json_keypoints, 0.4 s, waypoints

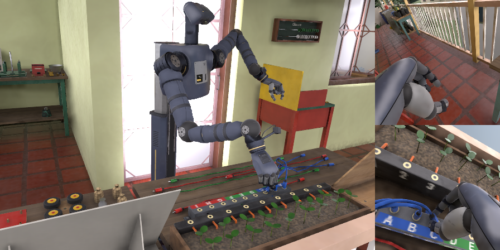R 657 -368 61, 5 21 -98, 80 -60 -8, 2, tips 15 34 124, 16 57 126, 6 45 63, -10 42 56, -22 42 51. L 419 414 212, 36 -15 -92, -74 -65 -18, 15, tips 15 -26 124, 15 -68 125, 7 -44 74, -10 -40 66, -22 -39 60. Base. Camera 918 -1349 611, -51 80 -32, 83 55 4
{"right": {"points": [650.5, -392.6, 178.3, 648.2, -361.2, 62.0, 665.8, -374.4, 60.2], "thumb": [14.7, 33.7, 124.2], "index": [15.8, 56.7, 125.7], "middle": [6.4, 44.8, 62.9], "ring": [-9.8, 41.7, 56.1], "little": [-22.0, 42.0, 51.2]}, "left": {"points": [376.1, 432.0, 322.8, 406.2, 402.3, 209.2, 432.1, 425.1, 215.5], "thumb": [15.1, -25.7, 124.2], "index": [14.8, -67.9, 125.3], "middle": [6.5, -43.6, 74.1], "ring": [-9.6, -40.0, 65.8], "little": [-21.6, -38.7, 59.9]}, "base": [0.0, 0.0, 0.000]}

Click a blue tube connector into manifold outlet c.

{"right": {"points": [625.0, -415.9, 170.8, 643.7, -366.5, 62.6, 659.5, -378.8, 61.6], "thumb": [17.1, 51.5, 118.0], "index": [18.8, 38.9, 118.8], "middle": [6.3, 45.0, 62.9], "ring": [-10.7, 43.6, 55.4], "little": [-21.6, 41.8, 51.5]}, "left": {"points": [376.0, 432.1, 322.8, 406.0, 402.3, 209.1, 432.2, 425.4, 215.5], "thumb": [15.1, -25.7, 123.9], "index": [14.6, -67.6, 125.3], "middle": [6.4, -43.8, 74.2], "ring": [-9.7, -39.2, 65.7], "little": [-21.5, -38.7, 60.0]}}
